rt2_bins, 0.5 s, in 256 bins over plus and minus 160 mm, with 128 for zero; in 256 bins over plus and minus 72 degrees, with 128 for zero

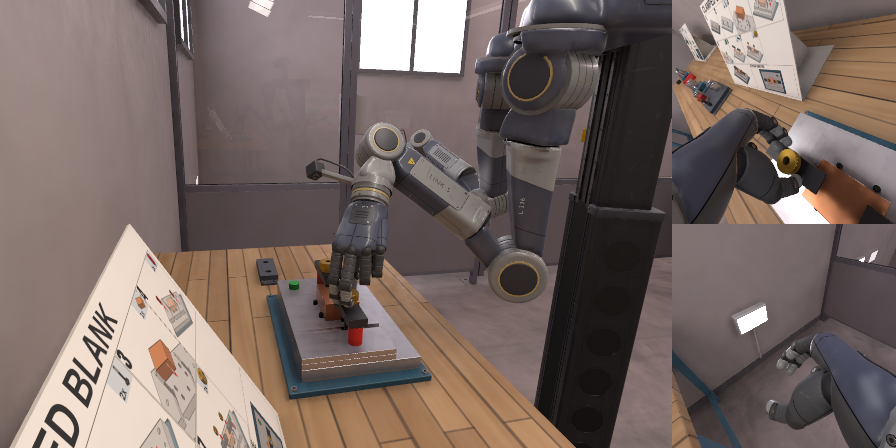R 423 -442 938, 36 50 -79, 82 -58 0, 42, tips 15 18 124, 24 75 125, 6 75 125, -10 40 66, -21 39 59. L 347 306 931, 0 0 -100, -8 -100 0, 38, tips 16 -20 125, 24 -73 125, 6 -74 126, -10 -40 66, -21 -39 59. Base. Camera 252 925 1212, 18 -95 -27, -98 -19 3

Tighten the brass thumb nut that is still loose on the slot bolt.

0 128 128 128 128 128 128 144 128 128 128 128 128 128 128 128 128 128 128 128 128 128 128 128 128 128 128 128 128 181 127 124 128 128 133 128 128 133 128 128 128 128 128 128 128 128 128 128
